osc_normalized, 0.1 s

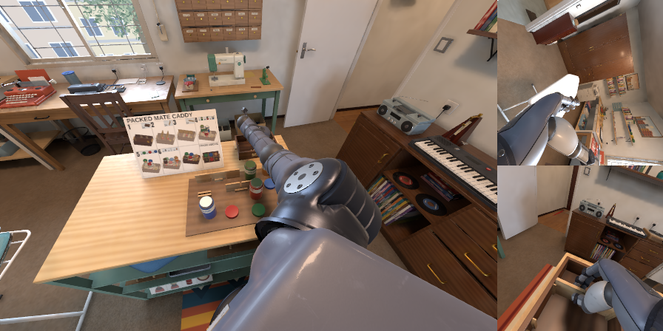R 460 -763 58, 19 -28 -94, -71 -70 6, 5, tips 15 36 125, 24 56 126, 6 56 126, -10 43 56, -22 41 51. L 555 337 573, 96 -23 17, -28 -86 42, 96, tips 15 12 123, 21 -106 124, 4 -106 125, -13 -107 122, -28 -104 102. Base. Head -57 47. Camera 94 -66 675, 37 -56 -74, -83 -55 0

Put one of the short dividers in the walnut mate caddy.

[0.000, 0.000, 0.000, 0.000, 0.000, 0.000, 0.76, 0.000, -0.011, 0.000, -0.001, 0.011, 0.001, 0.000, 0.000, 0.000, 0.000, 0.000, 0.000, 0.000, 0.000, 0.000, 0.000, 0.000, 0.000, 0.000, 0.000, 0.000, -1.00, 0.000, 0.000, 0.000, 0.000, 0.000, 0.000, 0.000, 0.000, 0.000, 0.000, 0.000, 0.000, 0.000, 0.000, 0.000, 0.000, 0.000, 0.000, 0.000, 0.000]
